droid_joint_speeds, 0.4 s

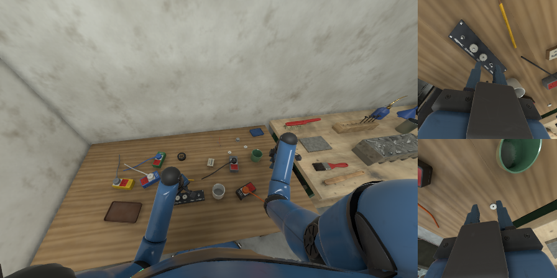R joints 31 21 89 0 -110 -93, 489 -458 95, 0 0 -100, 89 -46 0, 40. L joints -22 -3 122 0 -112 60, 398 84 112, 13 -6 -99, 60 -79 12, 30. Torso joints 758. Base. Camera 107 -12 831, 65 -10 -75, -15 -99 0

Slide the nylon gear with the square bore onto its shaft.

[0.13, 0.02, -0.35, 0.00, 0.32, -0.65, 0.57, 0.00, 0.00, 0.00, 0.00, 0.00, 0.00, 0.69, 0.000, 0.000, 0.000, 0.000]
